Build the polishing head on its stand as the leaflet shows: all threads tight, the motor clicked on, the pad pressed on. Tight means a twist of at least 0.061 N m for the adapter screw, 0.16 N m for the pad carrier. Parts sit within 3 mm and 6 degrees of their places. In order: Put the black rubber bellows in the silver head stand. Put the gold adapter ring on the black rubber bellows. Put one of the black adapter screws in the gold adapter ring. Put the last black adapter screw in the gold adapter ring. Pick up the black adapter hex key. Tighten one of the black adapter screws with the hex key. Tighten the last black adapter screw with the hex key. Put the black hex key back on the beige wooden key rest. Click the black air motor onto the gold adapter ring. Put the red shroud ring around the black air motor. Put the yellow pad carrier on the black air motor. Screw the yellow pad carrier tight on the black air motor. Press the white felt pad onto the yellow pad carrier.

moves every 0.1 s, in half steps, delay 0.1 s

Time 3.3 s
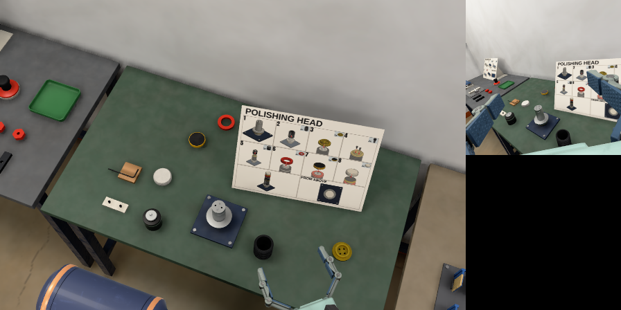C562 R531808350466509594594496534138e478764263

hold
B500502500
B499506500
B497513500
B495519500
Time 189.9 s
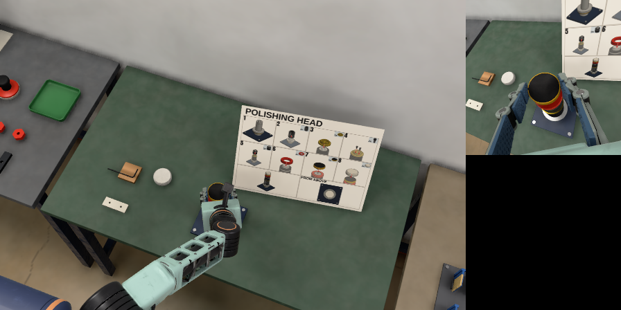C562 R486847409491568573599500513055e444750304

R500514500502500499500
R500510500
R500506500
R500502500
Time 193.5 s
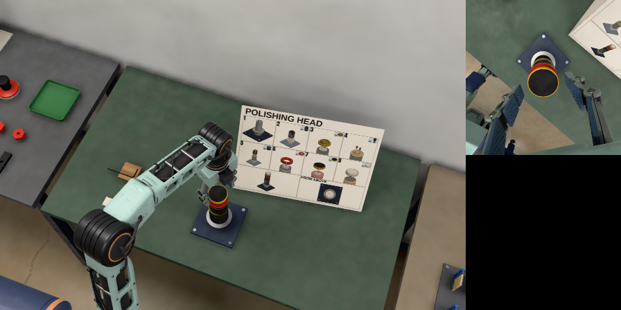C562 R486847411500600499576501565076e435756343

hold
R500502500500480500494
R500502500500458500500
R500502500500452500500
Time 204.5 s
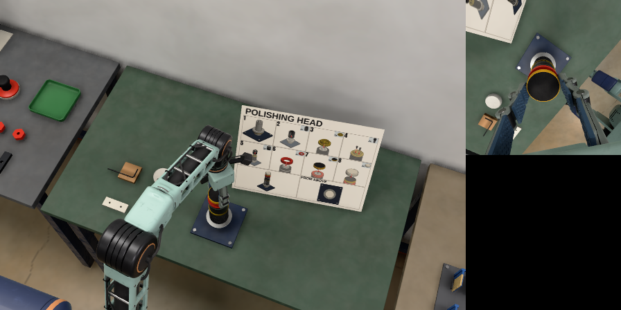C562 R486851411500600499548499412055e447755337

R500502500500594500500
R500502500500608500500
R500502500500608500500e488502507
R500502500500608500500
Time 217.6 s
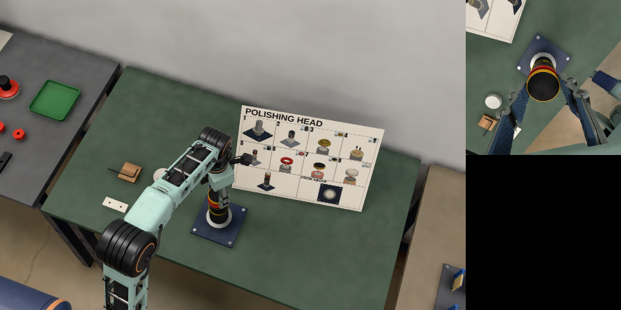C562 R486851411500600499548500412055e446755337

R500502500500608500500
R500502500500608500500
R500502500500606500500
R500502500500608500500
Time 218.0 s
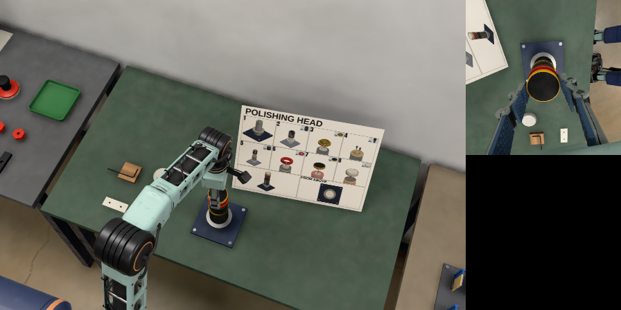C562 R486851411499600499474499404055e445755338

R500502500500608500500
R500502500500608500500
R500502500500608500500
R500502500500610500500
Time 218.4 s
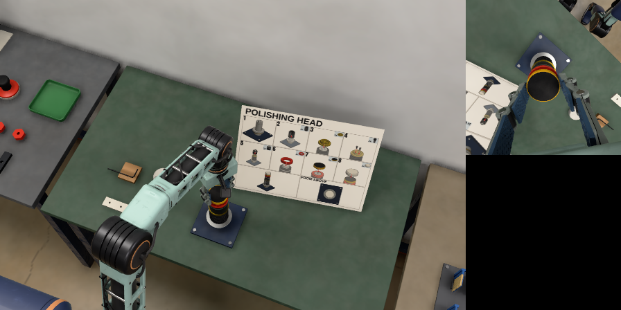C562 R486852411499600500411499454055e444755339

R500502500500608500500
R500502500500608500500e486502511
R500502500500610500500
R500502500499608498500
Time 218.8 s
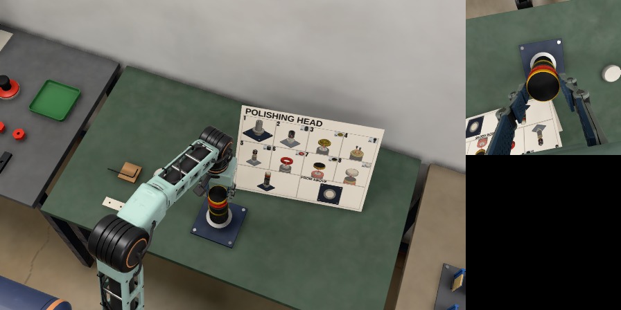C562 R486852411499600500406499535055e442755340

R500502500500608500500
R500502500500610500500
R500502500500610500500
R500502500500608500500
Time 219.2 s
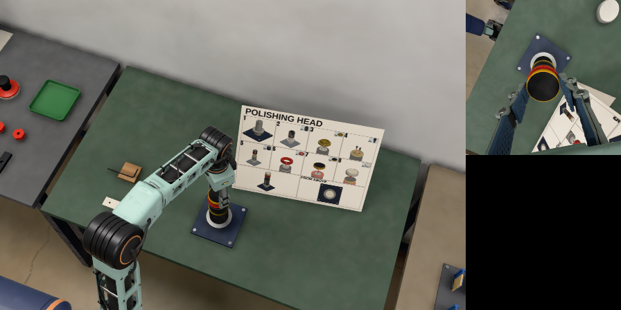C562 R486852411499600500463500593055e439756342

R500502500500608500500
R500502500500608500500
R500502500499608498500e480506513
R500502500499608498500
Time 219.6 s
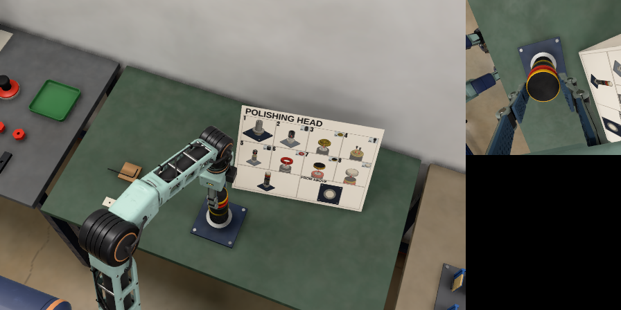C562 R486852411499600500544501590055e437756343

R500502500500608500500
R500502500500608500500
R500502500500610500500
R500502500499602498508
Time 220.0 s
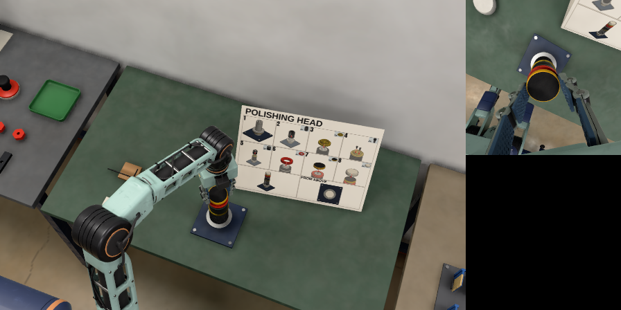C562 R486852411499600499596501529055e433758346

R500502500499564498500
hold
hold
R500500500500492500500
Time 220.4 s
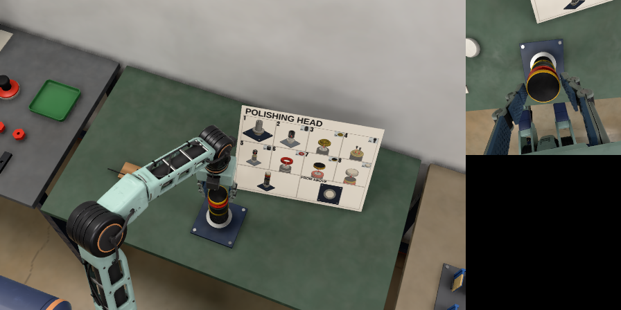C562 R486852411499600499598500480063e430759348

R500500500500458500500
R500500500500420500500
R502500499501402502500
R500500500501398502500
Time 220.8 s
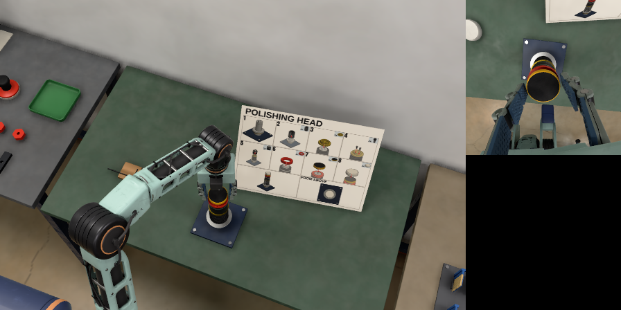C562 R486852411500600499599501512063e432758347

R501500502500400500500
R500498500500400500500
R500498500500398500500
R500500500500400500500
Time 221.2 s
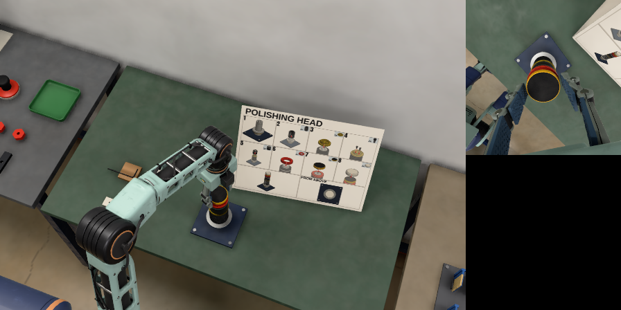C562 R486852411499600499563501578063e436757344

R498500501501402502500
R500500500501400502500
R500500500500400500500
R500500503500400500500
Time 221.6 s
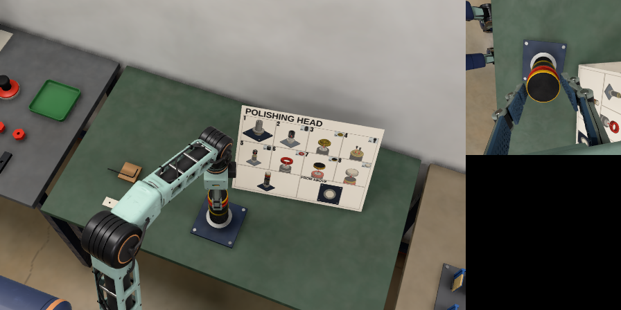C562 R486852411499600500491500600063e439756342

R501500502500400500500
R500498500500400500500
R500500500500398500500
R500500500498400501500e501500502
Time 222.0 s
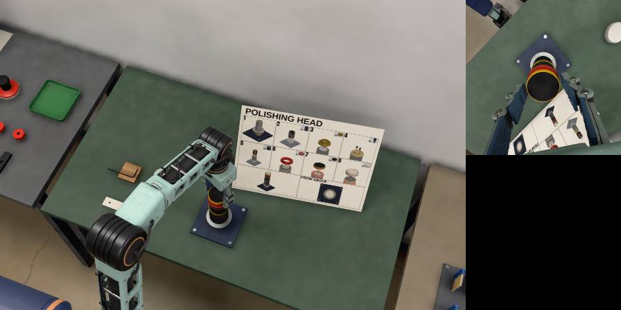C562 R486852411499600500424500565063e441755340

R500500500498402501500
R498500501500400500500
R500500500500398500500
R500500500500400500500
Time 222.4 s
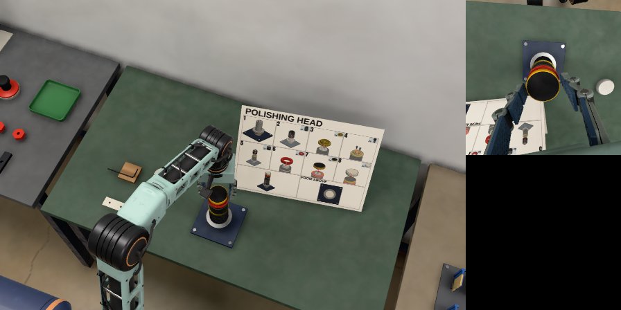C562 R486852411499600499400499494063e442755340

R500500500500400500500
R499500498500400500500
R499500498500400500500
R500500500500408500500
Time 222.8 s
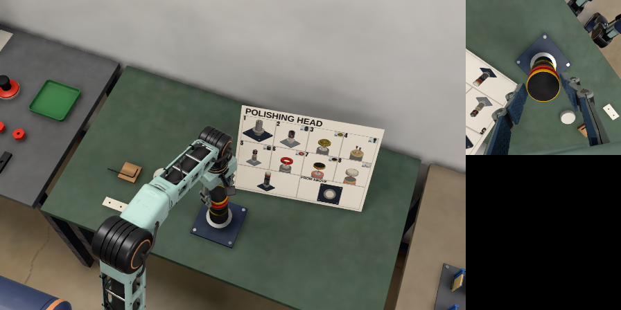C562 R486852411500600499433499425063e444755339

R500500500500444500500
R500500500500482500500
R500500500
R500500500500502500490
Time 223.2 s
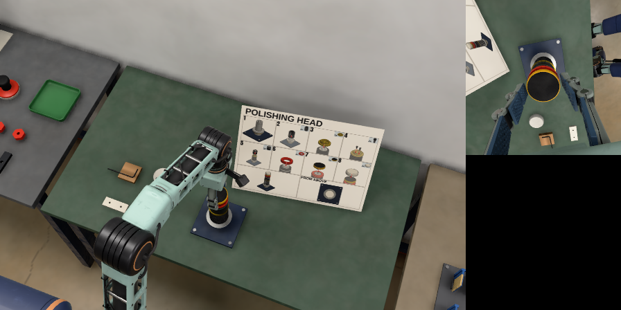C562 R486852411500600499472499404063e445755338

hold
hold
hold
hold
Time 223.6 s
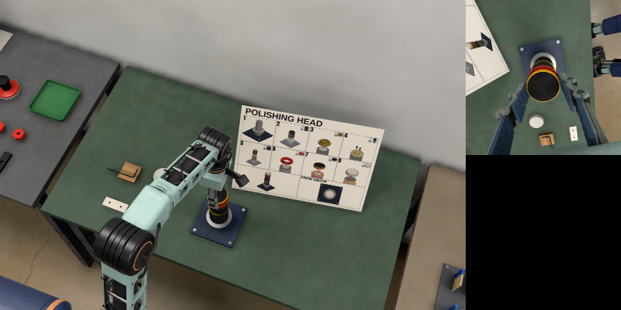C562 R486852411500600499471499404055e445755338

hold
R500500500500542500500
R500500500500584500500
R500500500500598500500
R500500500500600500500
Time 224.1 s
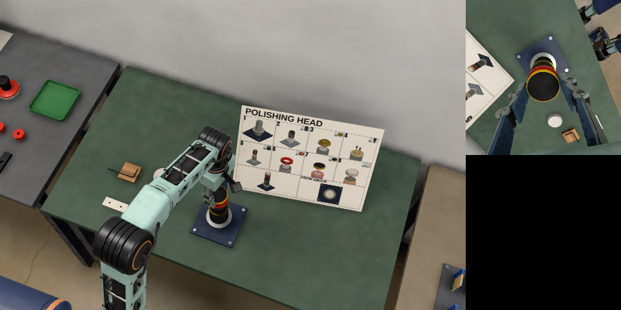C562 R486852411500600499436499424055e445755339

R500500500500600500500
R500500500500602500500
R500500500500602500500
R500500500500600500500e486502508
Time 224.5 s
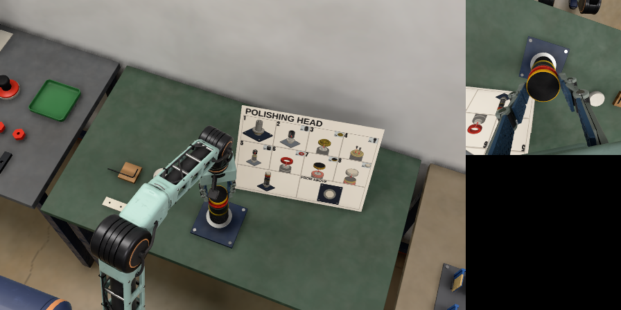C562 R486852411499600499400499490055e443755340

R500500500500600500500
R500500500500598500500
R500502500499598498500
R500502500499600498500
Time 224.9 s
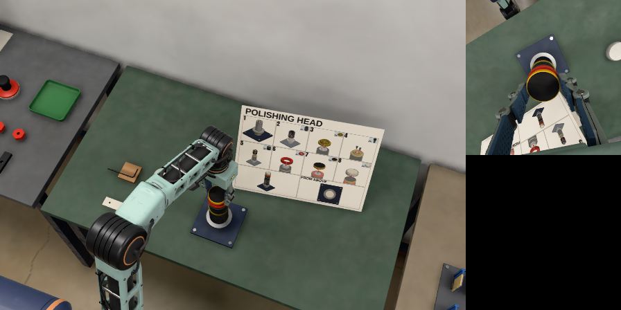C562 R486852411499600499422500562055e441755341

R500502500500600500500
R500502500502600499500
R500502500500600500500
R500502500500600500500
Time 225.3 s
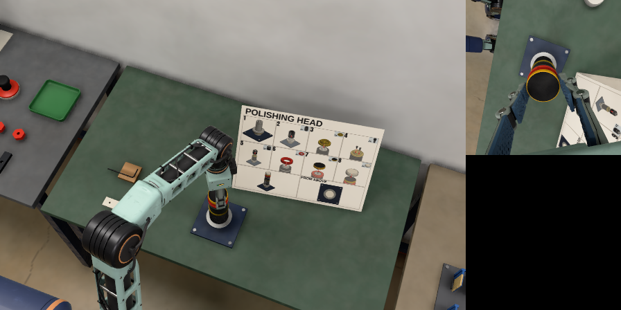C562 R486852411499600499486500599055e439756342

R500502500500602500500
R500502500499600498500
R500502500499600498500e482504512
R500502500500594500508
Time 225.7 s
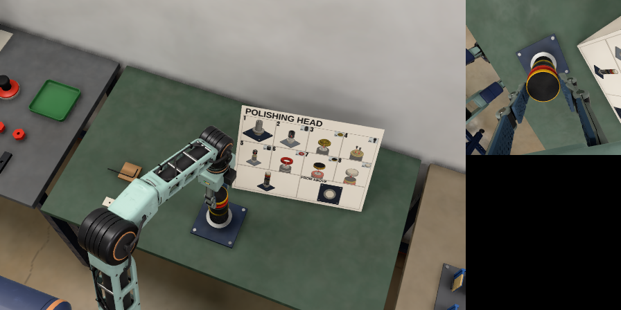C562 R486852411499600499559501580055e437756344

R500502500500556500500
R500502500500520500500
hold
hold
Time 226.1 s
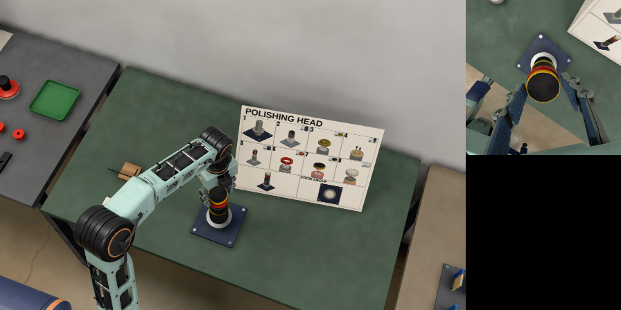C562 R486853411499600499584501555063e434757345

hold
R500500500500500500486
hold
hold
hold
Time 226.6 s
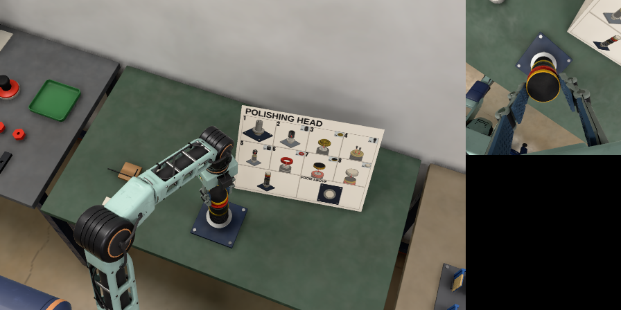C562 R486852411499600499583501555055e434757345

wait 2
R500500500500504500493
R500500500500510500504
R500502500500520500500
R500502500500530500500
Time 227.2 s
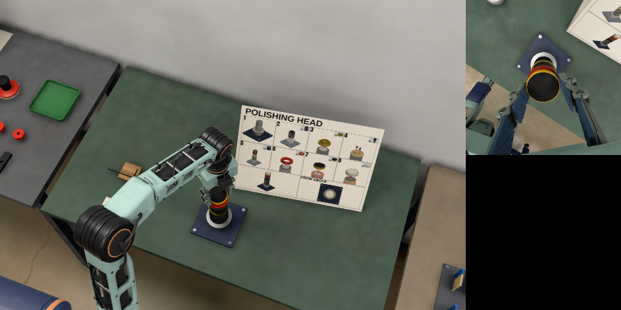C562 R486852411499600499585501552054e434757345

R500504500500534500500
R500504500500532500500
R500504500499528498500
R500504500499524498500
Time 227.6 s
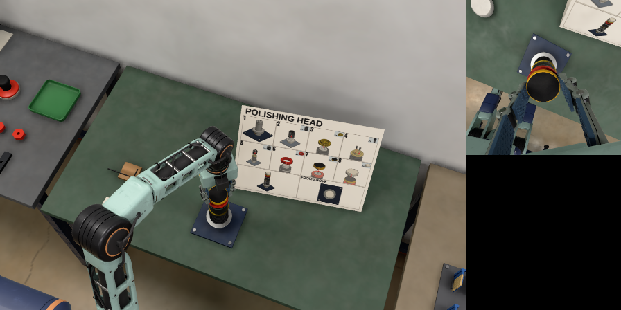C562 R486852411499600500595501532054e433757346

R500504500500520500500
R500504500500518500500
R500504500500514500500
R500504500500512500500
